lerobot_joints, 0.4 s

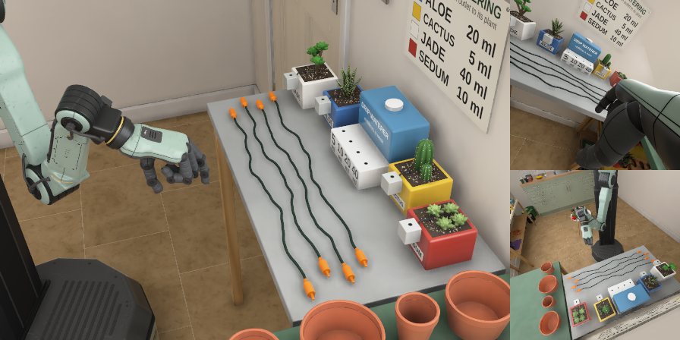R joints 39 15 134 35 -109 -20, 510 -172 107, 15 7 -99, 98 10 16, 54, tips 20 6 149, 20 107 150, 8 53 89, -13 48 80. Torso joints 532. Camera 792 -1160 907, -10 79 -61, 99 9 -5
{"j1.pos": 38.5, "j2.pos": 14.8, "j3.pos": 133.5, "j4.pos": 34.7, "j5.pos": -109.4, "j6.pos": -20.1, "grip.pos": 47, "thumb_x.pos": 19.7, "thumb_y.pos": 6.4, "thumb_z.pos": 148.8, "index_x.pos": 20.0, "index_y.pos": 107.0, "index_z.pos": 150.2, "middle_x.pos": 7.8, "middle_y.pos": 52.5, "middle_z.pos": 89.5, "ring_x.pos": -13.5, "ring_y.pos": 48.1, "ring_z.pos": 79.7, "t1.pos": 531.5}

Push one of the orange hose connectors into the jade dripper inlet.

{"j1.pos": 23.6, "j2.pos": 12.0, "j3.pos": 136.8, "j4.pos": 32.4, "j5.pos": -109.9, "j6.pos": -8.3, "grip.pos": 37, "thumb_x.pos": 19.8, "thumb_y.pos": 14.7, "thumb_z.pos": 146.8, "index_x.pos": 20.1, "index_y.pos": 97.5, "index_z.pos": 148.6, "middle_x.pos": 7.8, "middle_y.pos": 52.9, "middle_z.pos": 89.2, "ring_x.pos": -13.5, "ring_y.pos": 47.9, "ring_z.pos": 79.6, "t1.pos": 531.5}
